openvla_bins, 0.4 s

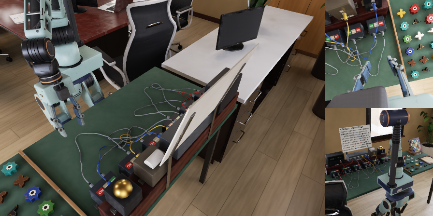R -321 61 817, 10 81 58, -62 51 -60, 60. Base. Camera 833, 3 -74 -67

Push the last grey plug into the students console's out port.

127 119 125 128 128 128 110 128 128 128
